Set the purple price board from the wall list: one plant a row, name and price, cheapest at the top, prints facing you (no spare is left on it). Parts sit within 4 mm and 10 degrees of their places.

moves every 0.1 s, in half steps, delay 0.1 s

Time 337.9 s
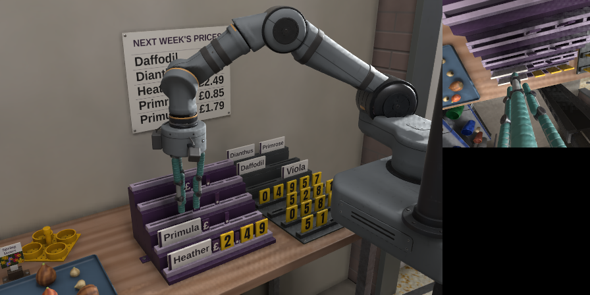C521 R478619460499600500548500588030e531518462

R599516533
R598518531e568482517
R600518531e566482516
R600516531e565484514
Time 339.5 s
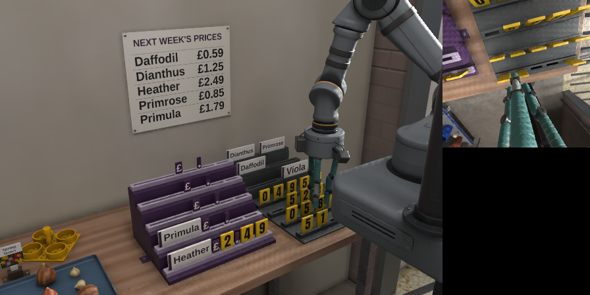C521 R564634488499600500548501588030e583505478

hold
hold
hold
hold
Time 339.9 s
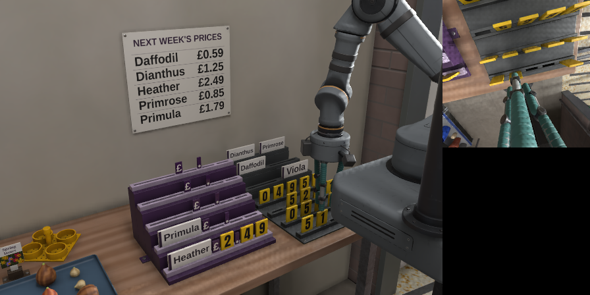C521 R567637489500600500548500588030e583507479

R500522500e491518504
R500542500500500500492e481534510
R502540500e484534509
R500526500e489522506
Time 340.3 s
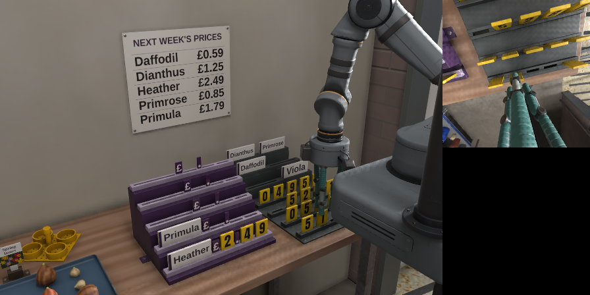C521 R567643489500600500548500588027e580512481

R500512498
hold
hold
R502500500500500500478
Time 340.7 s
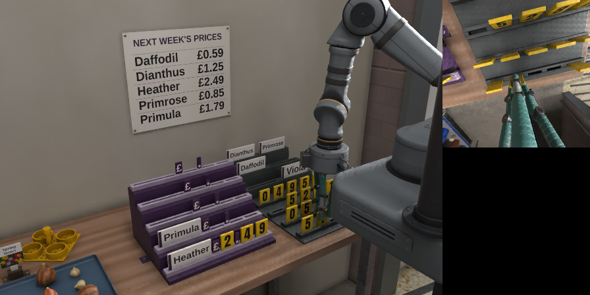C521 R566645489500600500548500588022e579514481

hold
R500500500
hold
hold
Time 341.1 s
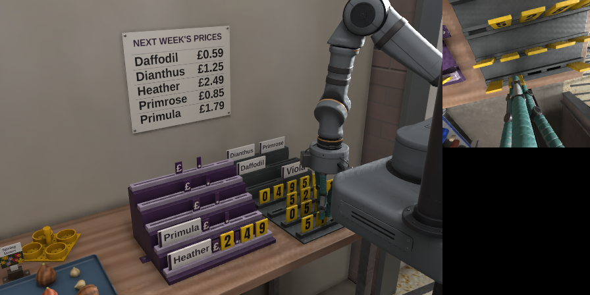C521 R567645489500600500548500588012e580514481

hold
R500496500
R500474500
R500448500
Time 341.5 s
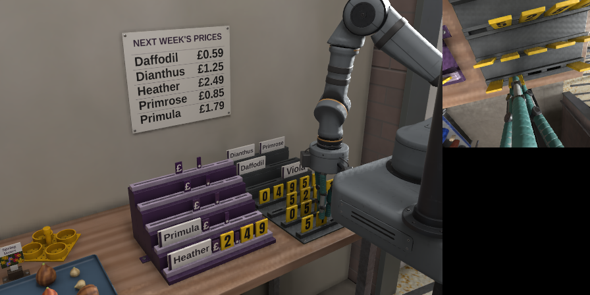C521 R567644489500600500548500588011e580513481

R494424499
R485412495
R453430488
R420460481
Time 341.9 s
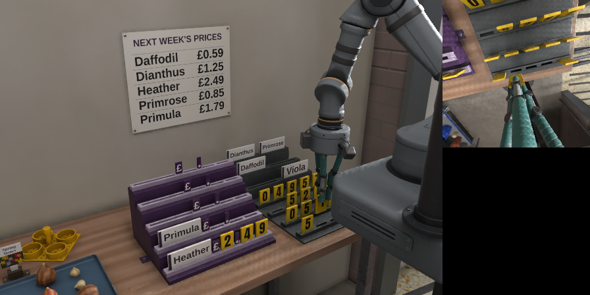C521 R564627488499600500548500588011e588500475

R400478479
R395486476
R397488476
R399486476
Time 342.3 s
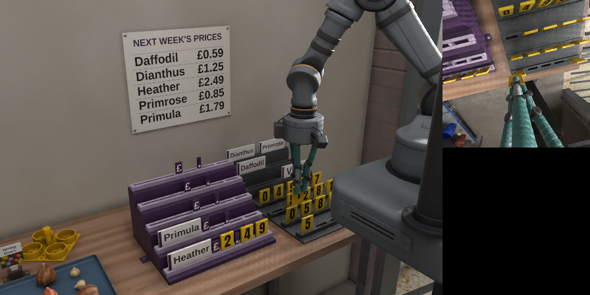C521 R545622484501600500548500588011e578501473

R399486476
R399488474e443522490
R399488476
R401486477
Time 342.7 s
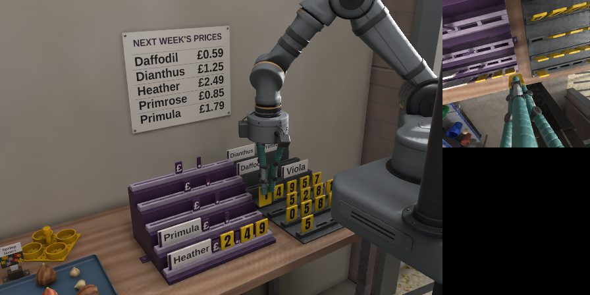C521 R523619478501600500548500588011e565505471

R401488477
R403492477
R422502481
R448512487
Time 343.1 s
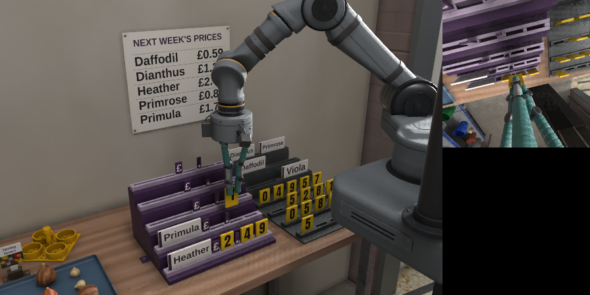C521 R501617473501600500548500588011e549510470

R475510495500500502500
hold
hold
hold
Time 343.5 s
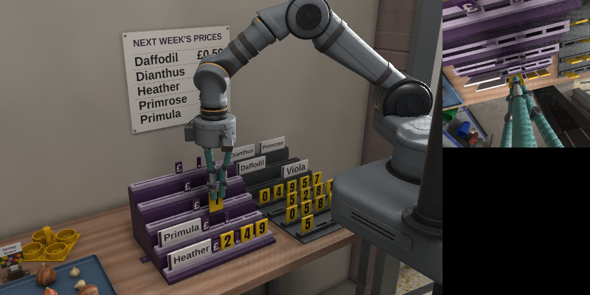C521 R493619471500600500548500588011e543513469

R500540500
R502574502
R502570502
R500544502
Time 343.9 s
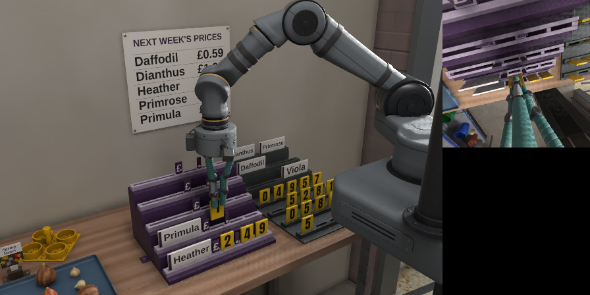C521 R494627471501600500548500588011e540518469

R500526500
R502518500500500500510
R500512500
Re507508497
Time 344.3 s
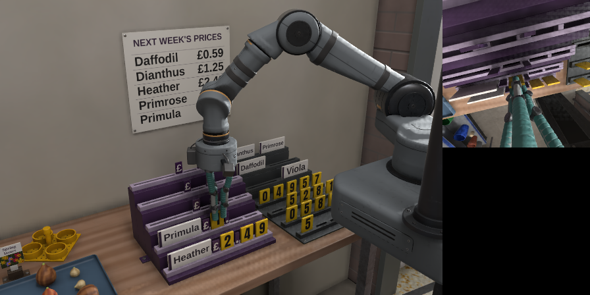C521 R494634472500600500548500588012e538522469

hold
R500494500500500500508
R500474500
R502450500
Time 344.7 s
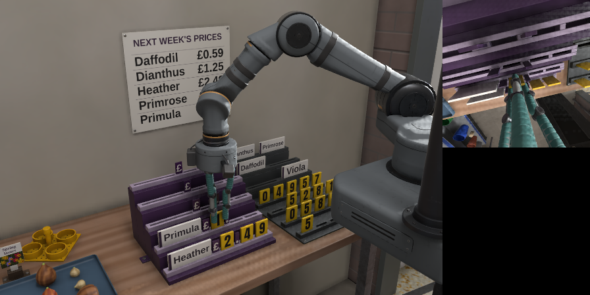C521 R494634472500600500548500588025e538522469

R516428503
R532422511
R561454521
R587496531
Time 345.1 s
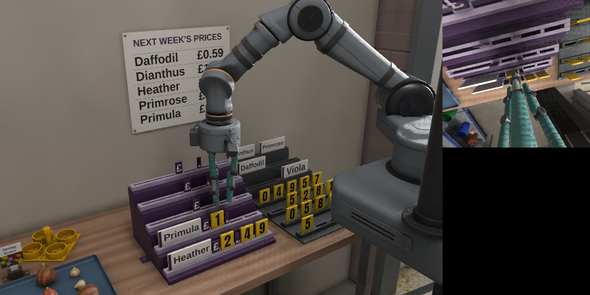C521 R497620473500600500548500588030e546513470

R601514536
R601516536
R601516536e567488514
R601516536
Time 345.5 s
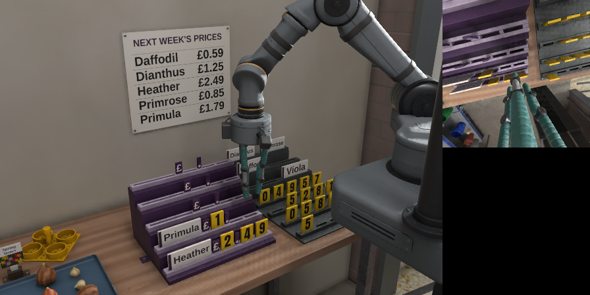C521 R518621480500600500548500588030e560507473

R603514536
R599514535
R599516535500500498500
R599516535
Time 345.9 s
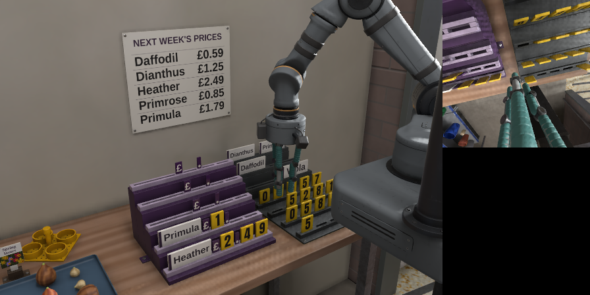C521 R540624488500600500548501588030e575504476

R601514536
R600514538
R598516537
R599516535
